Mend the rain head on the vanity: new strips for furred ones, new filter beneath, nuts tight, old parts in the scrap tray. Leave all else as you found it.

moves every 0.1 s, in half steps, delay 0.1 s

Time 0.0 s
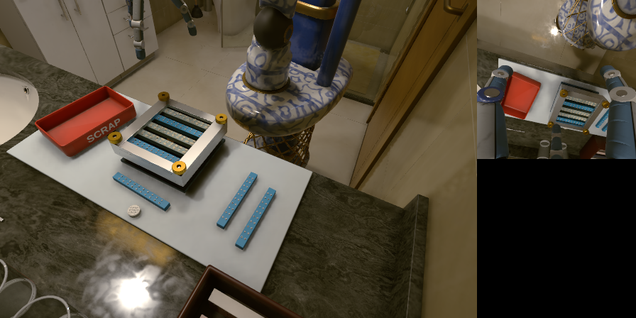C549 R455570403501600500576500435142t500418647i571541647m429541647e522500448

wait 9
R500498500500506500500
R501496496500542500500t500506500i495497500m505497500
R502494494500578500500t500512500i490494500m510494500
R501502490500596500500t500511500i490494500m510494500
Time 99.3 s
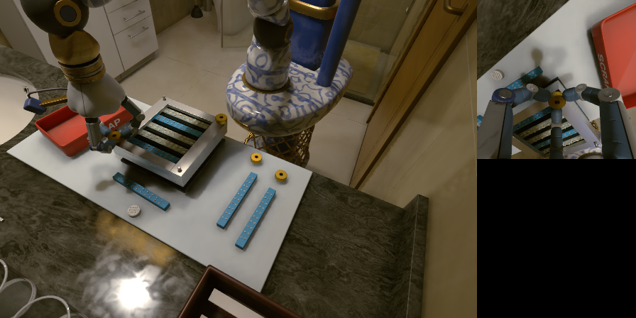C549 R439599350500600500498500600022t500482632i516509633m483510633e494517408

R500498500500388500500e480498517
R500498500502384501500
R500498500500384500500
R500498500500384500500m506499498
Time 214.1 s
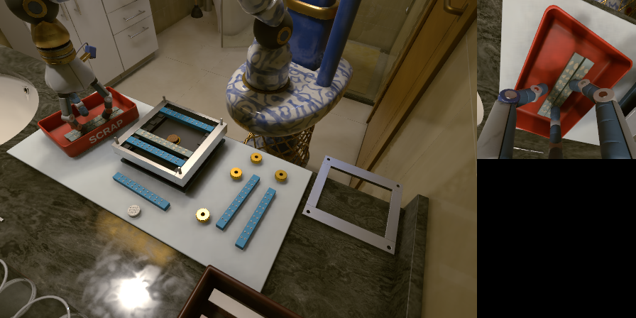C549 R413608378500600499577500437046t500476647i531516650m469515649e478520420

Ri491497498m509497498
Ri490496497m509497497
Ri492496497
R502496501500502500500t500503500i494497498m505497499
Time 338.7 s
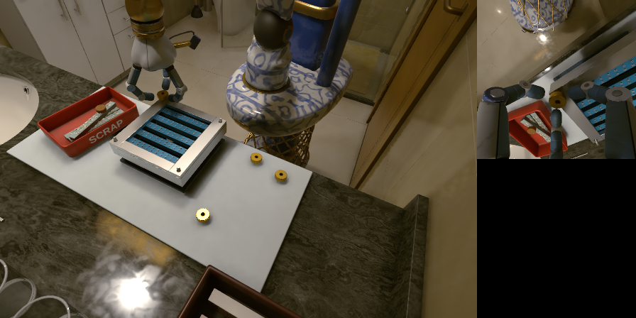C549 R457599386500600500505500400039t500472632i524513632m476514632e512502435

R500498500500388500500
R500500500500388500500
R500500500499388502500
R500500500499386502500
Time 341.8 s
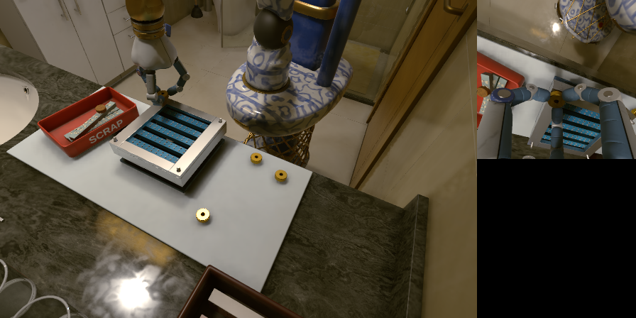C549 R458598385500600499567499426022t500481632i516508632m484511632e512502436

R498500501498614499500
R498500501498614499500
R498500501500614500500i495499497
R498500501501614498500
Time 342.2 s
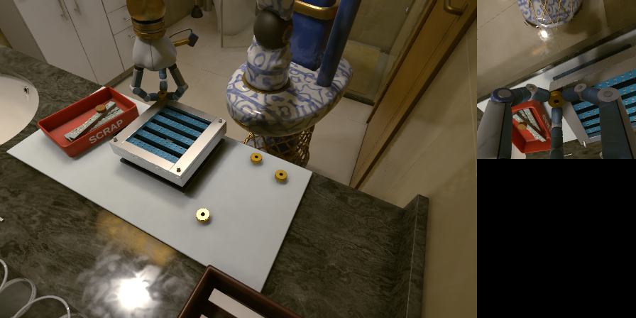C549 R458598385499600499490499400022t500481632i516509632m484510632e512502436

R499498502498614499500
R499498502498614499500
R499500502498614499500
R498500501498614499500
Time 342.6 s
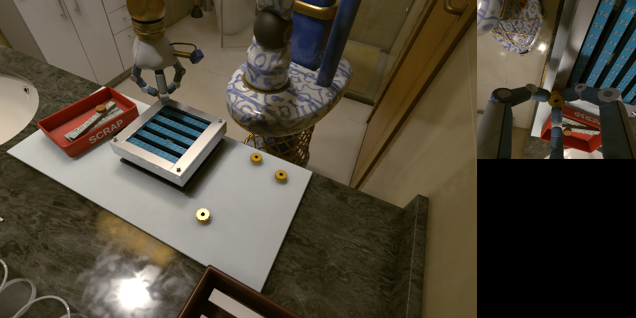C549 R458598385499600500426499432022t500481632i516509632m484510632e513502435

R499500502498614499500
R499500502498614499500
R499500502500614500500
R499498502501614498500
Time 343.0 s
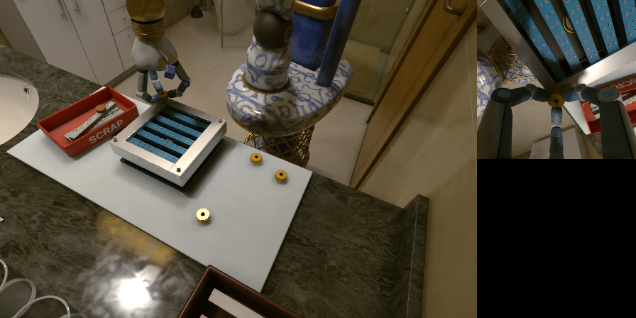C549 R457598385499600500402499520021t500481632i516508632m484509632e513502435

R499500502498614499500e507500492
R499500502498614499500
R502500501498614499500
R500500500500612500500
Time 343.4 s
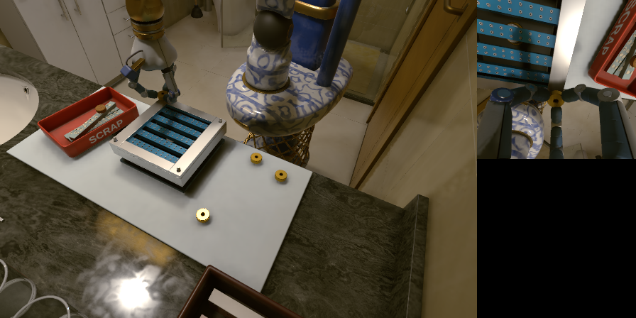C549 R457598385500600500449500586021t500480632i515508631m484509632e514502433

R500498500500612500500
R500500500498614499500
R500500500498608499500
R500500500500568500500i497499499
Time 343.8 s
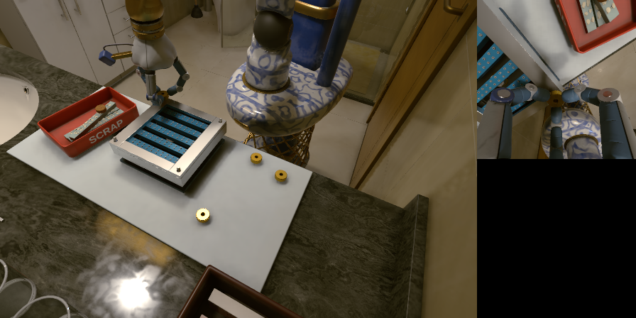C549 R457598386500600500529500596021t500480632i515509631m483509632e514502433

hold
R500500500500504500500i497500499m502498498
Rt500501500i498500500m502498499
Rm501498499
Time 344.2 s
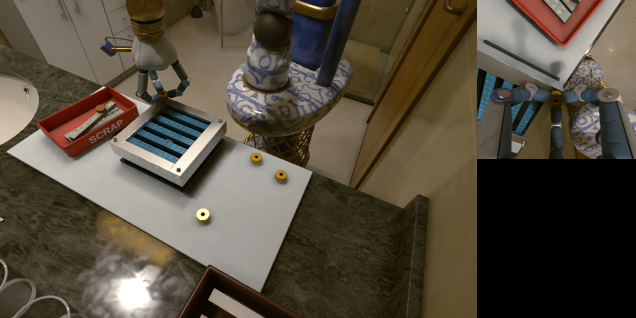C549 R457598385500600500548500588021t500480632i515509632m483509632e514502433

R500500500500496500500i499500500m501499500
R500500500500484500500t500499500i500500499m500501500
R500500500500446500500i501500500m499501500
R500500500502410501500t500498500i502501500m498501500
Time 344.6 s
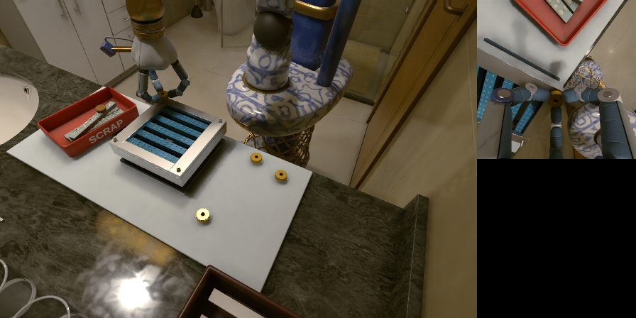C549 R457598385500600500543500590023t500480632i515509632m483509633e514502433

R500500500502392501500t500497500i503501500m498501500
R500500500500388500500t500494500i506503500m495503500
R500498500500386500500i506503500m495503500
R500498500500386500500
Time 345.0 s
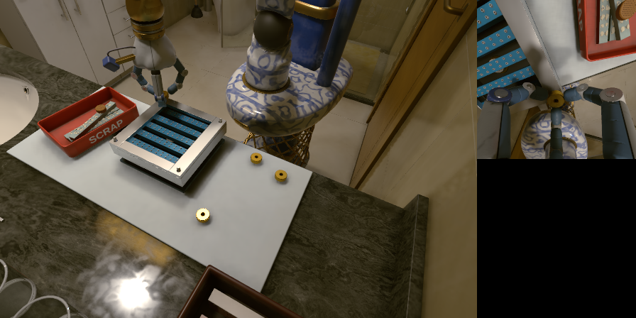C549 R457598385500600500462500593032t500475633i520512632m479512633e514502433

R500500500502388501500
R500500500502388501500i502501501
R500500500500388500500
R500500500500388500500
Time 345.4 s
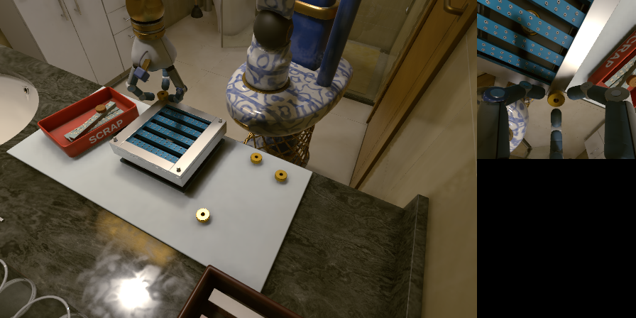C549 R457598385500600501410499544038t500473633i523513632m476513633e513502434

R500500500500388500500
R500500500502386501500
R500500500502386501500
R500498500500388500500
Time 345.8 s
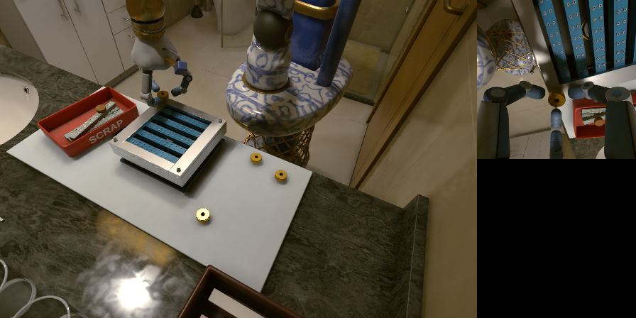C549 R457598385499600500411500454039t500473633i524514633m476513633e513502435

R500498500500388500500
R500500500502386501500
R500500500502386501500
R498500499502388501500
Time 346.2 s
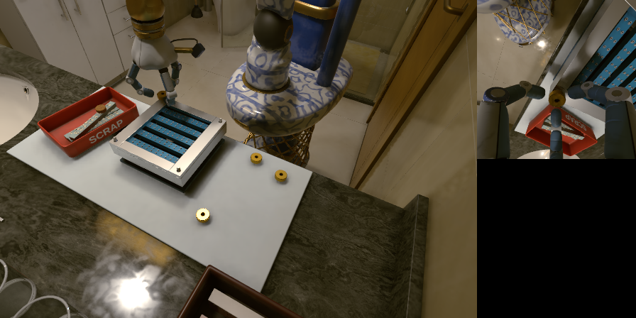C549 R458598385500600500474500403039t500473633i524514633m476513633e513502435

R499500502502388501500
R500500500502388501500
R500500500500388500500
R500500500500388500500
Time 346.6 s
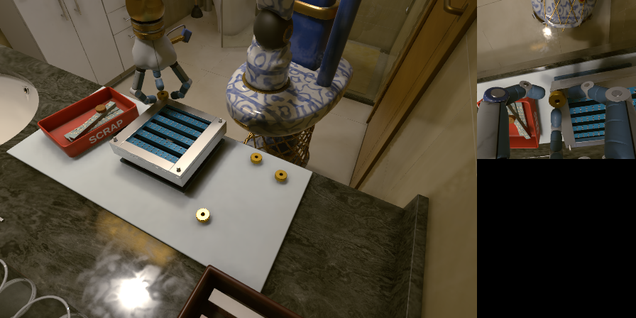C549 R457598385500600500544500410039t500473633i524514633m476513633e512502435

R500500500502386501500
R500498500502386501500
R500500500500388500500
R500500500500396500500
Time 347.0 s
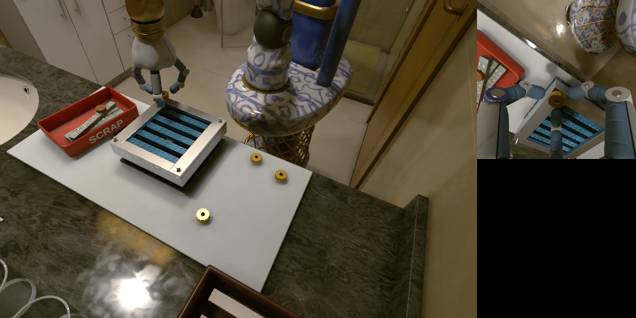C549 R457598385500600500598500483039t500473633i524514633m476513633e512502436

R500500500500434500500
R500498500500474500500
hold
hold
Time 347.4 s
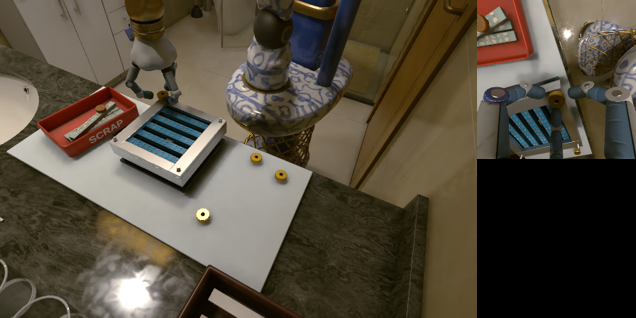C549 R457598385500600500597500523039t500473633i524514633m476513633e512502436

Rt500503500i497499500m503499500
Rt500506500i495497500m505498500
hold
Ri495497500m505497500
Rt500502500i495497500m504497500
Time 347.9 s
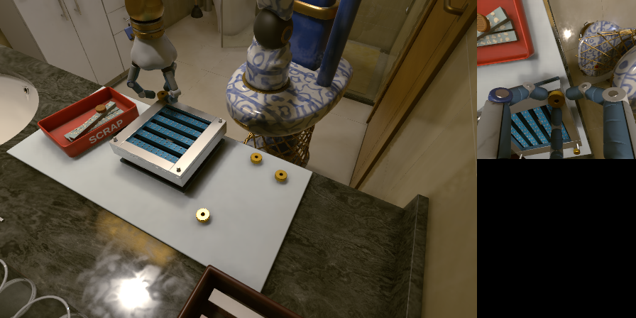C549 R457598385500600500597500522029t500478632i520511633m481511633e512502436

Rt500503500i495497500m505497500
Rt500503500i495497500m500500499
Rt500504500i500500499
Rt500500499i497499498m503498498
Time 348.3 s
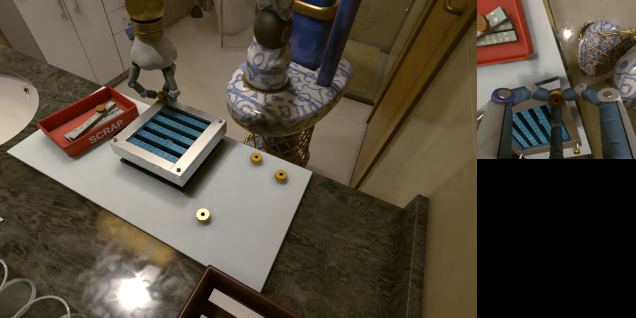C549 R457598385500600500597500522023t500481633i516509634m482510633e512502436

Rt500501499i495497497m506496498
R500500500500508500500m506497498
R500500500500546500500t500501499
R500502500500588500500
R500502500500610500500i495499497
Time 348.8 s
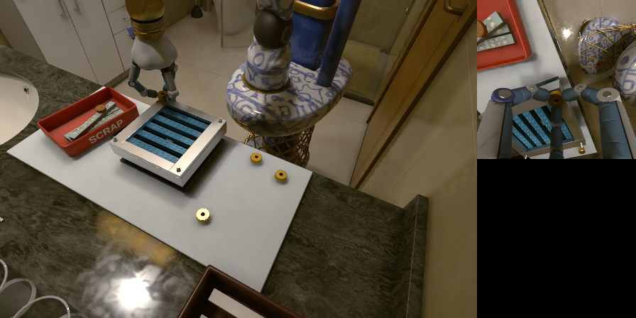C549 R457598385500600500600500509022t500481632i516508633m483510633e512502436

R498500499500614500500t500502499i494499497m505496497
R498500499498616499500
R498500499498616499500m505495497
R498500499500614500500m504495497
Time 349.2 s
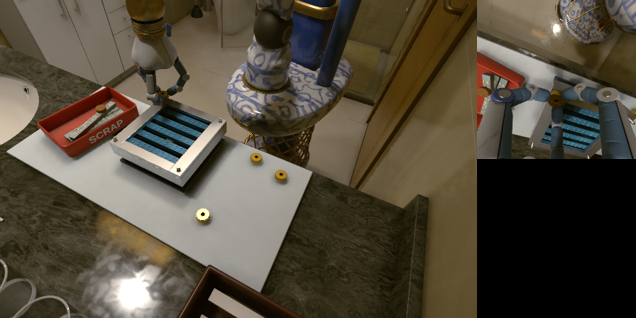C549 R458598385500600500574500433021t500481632i516508633m484510633e512502436

R498502499500614500500
R498500501498614499500
R499500502498616499500
R499502502500616500500i493499497
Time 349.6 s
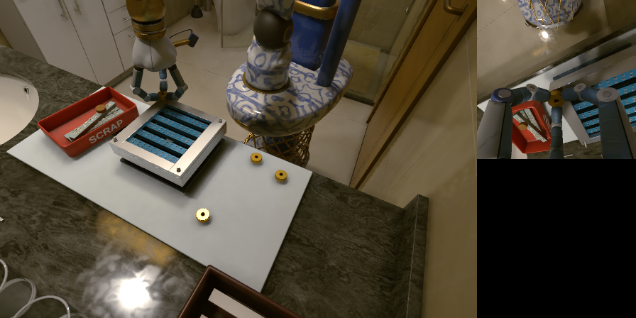C549 R458598385499600500500500400021t500481632i516508633m484510633e512502435

R498502501500616500500
R499500502498614499500
R499500502498614499500
R499500502498614499500
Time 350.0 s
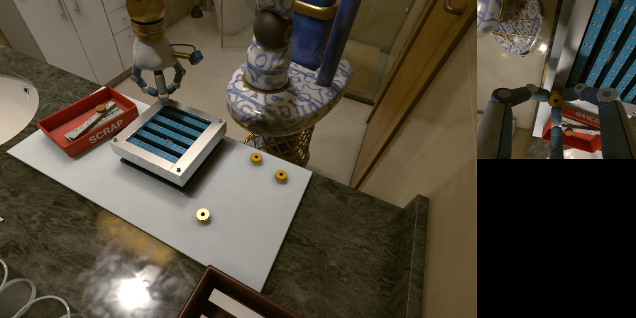C549 R458598385499600500418500442021t500481632i516508633m484510633e513502434

R499502502498616499500
R499502502498616499500
R501500502500614500500
R502500501500614500500
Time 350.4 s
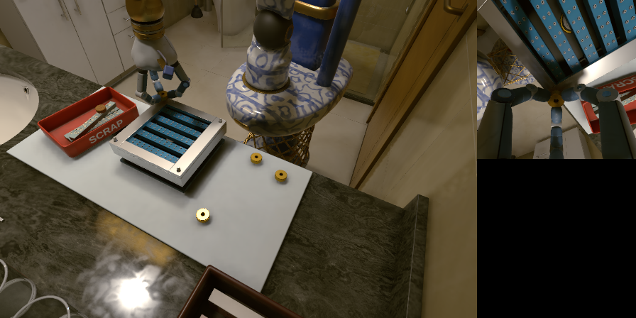C549 R457598385500600500403500523021t500481632i516508633m484509632e513502434

R502502501498614499500
R502502501498616499500
R502500501498616499500
R502500501500614500500
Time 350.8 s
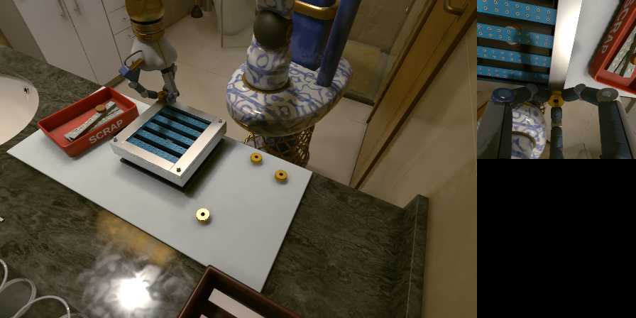C549 R457599385500600500443500582021t500481632i516508633m484509632e513502434

R502502501500614500500
R502502499500614500500
R502500499500608500500
R501500498500568500500
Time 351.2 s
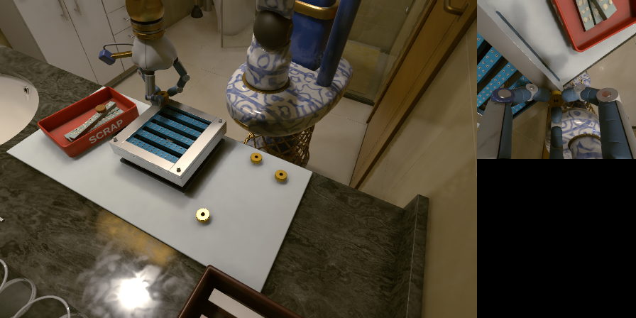C549 R457599385500600500524500597021t500481632i516508633m484509632e514502433

R501502498500526500500
hold
hold
R501500498500494500500t500501499i495500497m503497498
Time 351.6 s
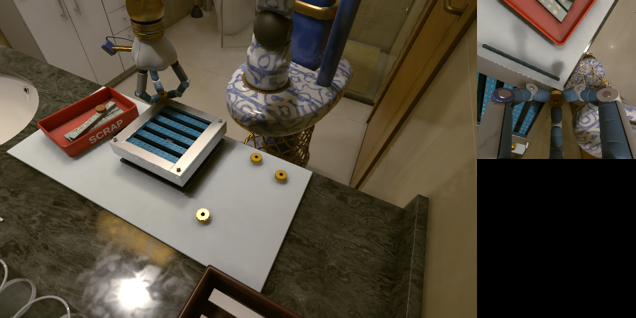C549 R457599385500600500552500585021t500481632i515508633m484509632e514502433

R501500498500482500500i498500500m501499500
R501502498500442500500t500499500i501500500m499500500
R501502498502402501500t500498500i501500500m499501500
R500500500502382501500t500498500i502500499m499501499
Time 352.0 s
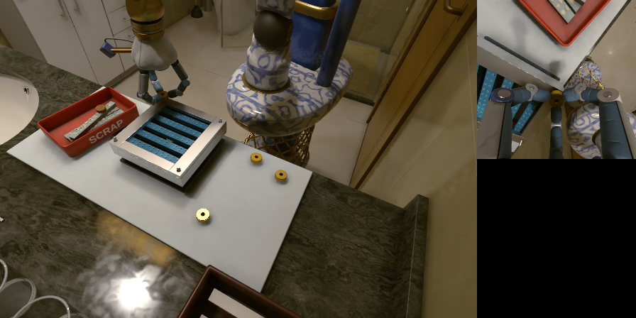C549 R457599385500600500526500596023t500480632i517510633m483509633e514502433

R500500500500378500500t500497500m498502499
R500500500500378500500t500494501i506503500m495503500
R500500500500378500500i507504500m494503501
R500500500502378501500t500496501i505504500
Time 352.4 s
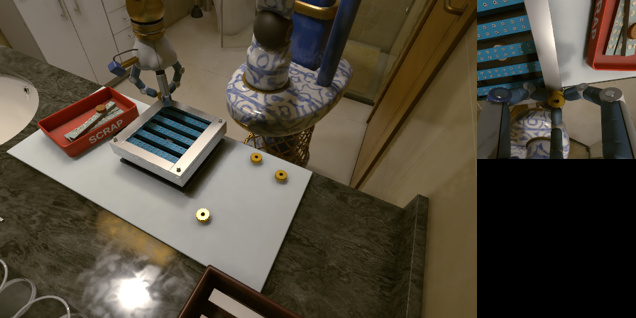C549 R458599385500600500451500587029t500477632i519510633m480511632e513502434

R499500502502378501500t500498500i502502500
R499500502500378500500m499501500
R500498500500380500500
R500498500502380501500
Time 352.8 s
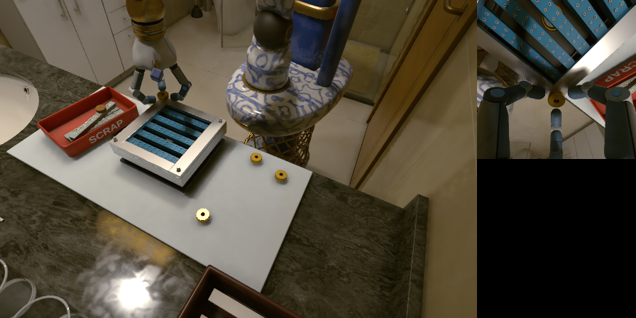C549 R457599385500600500401500516039t500473632i524514633m476513633e513502434

R500500500502378501500
R500500500502378501500
R500500500502378501500
R500500500502378499500
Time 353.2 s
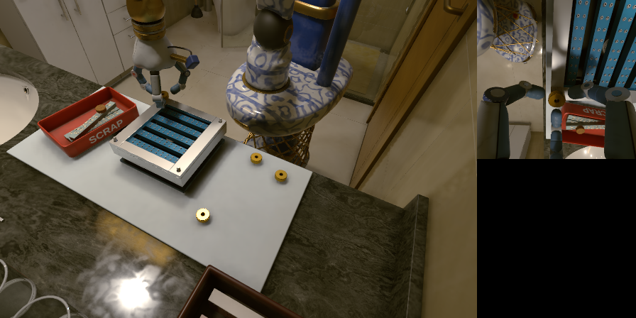C549 R457599385499600500426500433039t500472632i524514633m476514633e513502435

R498500501501380498500
R500500500500380500500
R500500500502378501500
R500500500502378501500
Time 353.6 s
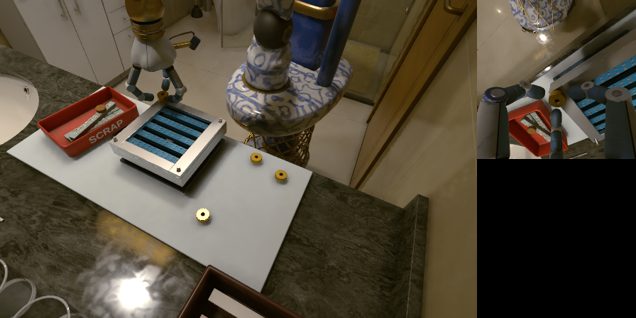C549 R457599385500600500505500400039t500472632i524514633m476514633e512502435

R499500502500378500500
R500498500500378500500
R500498500502378501500
R500500500502380501500
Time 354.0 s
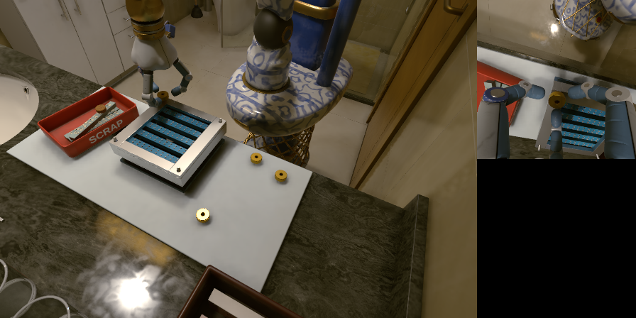C549 R457599385500600500587500451039t500472632i524514633m476514633e511502436

R499500502500388500500
R500500500500428500500
R500500500
R500500500500496500500
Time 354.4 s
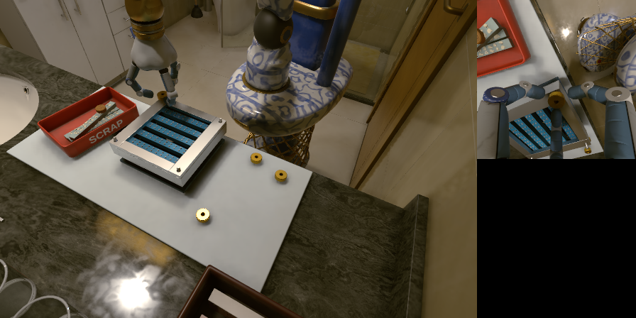C549 R457599386500600500599500514039t500472632i524514633m476514633e511502436

hold
hold
Rt500503500i497498500m503499500
Rt500506500i496497500m505497500
Ri495497500
